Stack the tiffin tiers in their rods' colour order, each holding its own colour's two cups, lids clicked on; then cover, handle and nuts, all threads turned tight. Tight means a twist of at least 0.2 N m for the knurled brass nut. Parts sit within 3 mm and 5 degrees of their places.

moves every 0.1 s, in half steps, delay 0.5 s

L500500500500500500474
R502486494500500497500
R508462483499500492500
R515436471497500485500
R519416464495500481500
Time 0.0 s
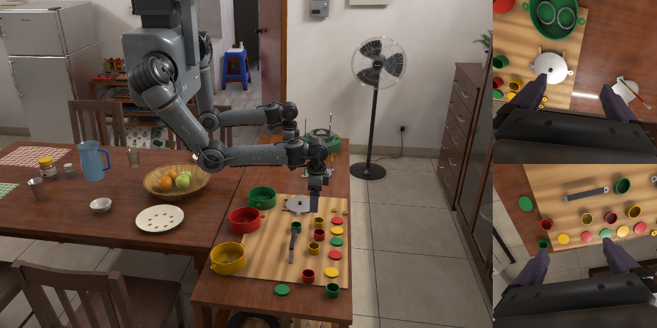C528 R555722585500600500520500598094e465671586 L541731706500600500520500598094e451684707

R521404461495500478500
R521402461496500476500
R521400463496500476500
R523398465496500476500
R522398466496500479500e517488498
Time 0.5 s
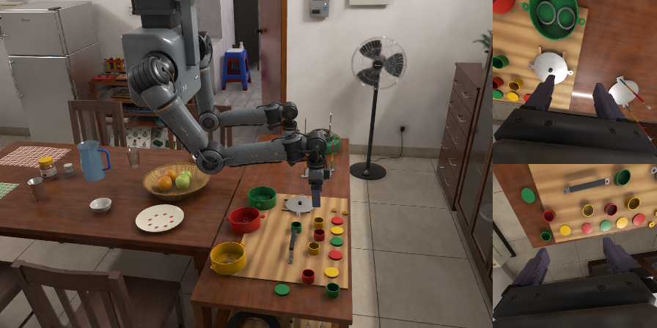C528 R557712580508600498519500598094e463672584 L541731706500600500520500598068e451684707

R521398471496500479500e522486505
R523394475496500476500e526484505
R521394476496500476500e531480506
R520394480496500476500e532476505
R521394483495500478500e533472503
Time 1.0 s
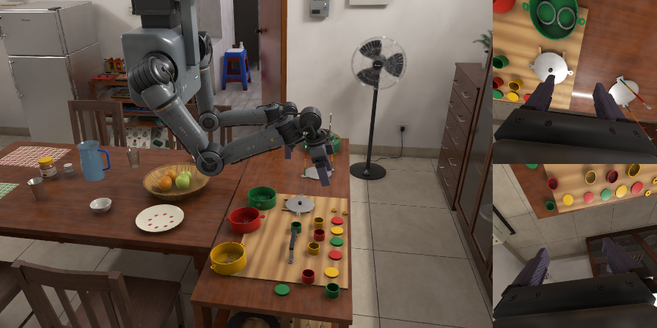C528 R563684570530595494519500598094e464671580 L541731706500600500520500598068e451684707

R521394486495500478500
R520392488496500476500
R520390490496500476500
R521390493496502476500
R519390495496502476500
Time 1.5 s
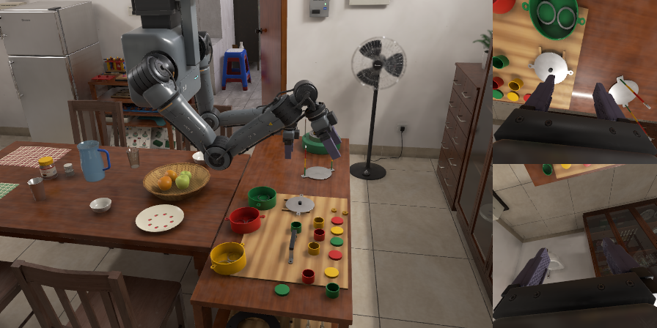C528 R569655564550586490519500598094e472666581 L541731706500600500520500598068e451684707

R518392496495500478500
R517408498496498482500
R514432498498500486500
R508462499497500490500
R503486500
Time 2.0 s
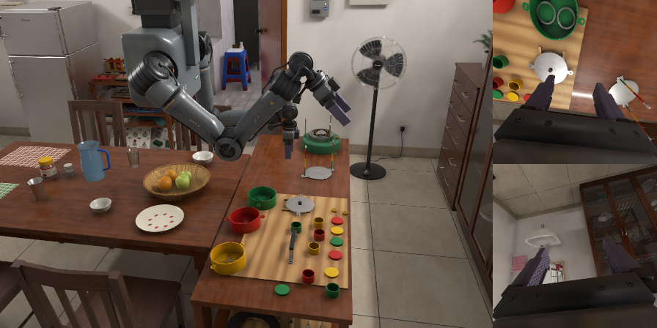C528 R574625561568572486520500598094e481657580 L541731706500600500520500598068e451684707

hold
hold
hold
B500499497
B500495490
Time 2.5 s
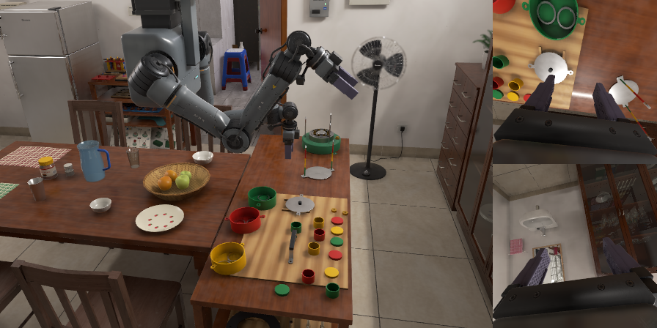C528 R578607560577562485520500598094e488648577 L541731706500600500520500598068e451684707

B500490479
B500485468
B501480458
B502476450
B503472442
B504469436
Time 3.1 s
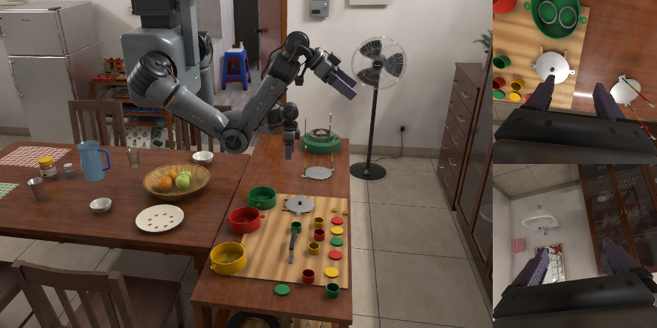C528 R576607556576562483521500598094e487648576 L542731703500600500522500598068e451684706

B505467430
B505465425
B505463422
B505462421
B505463422
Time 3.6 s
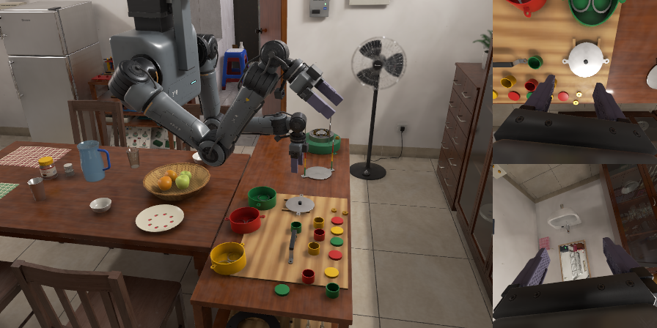C528 R554606517572562469539500592094e472648554 L547731667500600500539500592068e458684689

R499500502 B505464423
B504465426
B504466429
B504469435
B504473443
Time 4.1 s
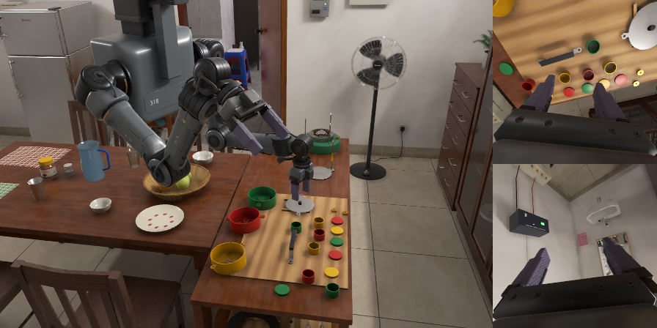C528 R507606463560562450564500577094e440648524 L544731609500600500564500577068e466684657

B504477451
B504481459
B503485468
B502490479
B501495490
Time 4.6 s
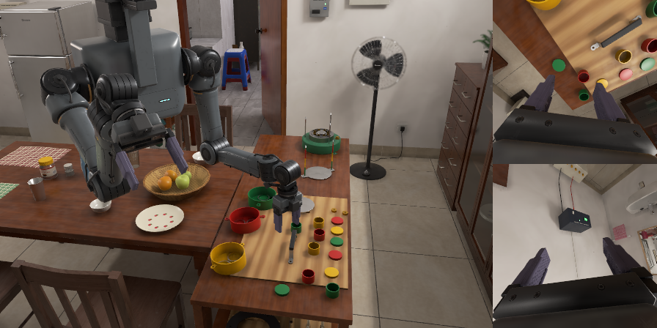C528 R452606429545562436582500557094e402648505 L526731559500600500582500557068e463684626

hold
hold
hold
hold
hold
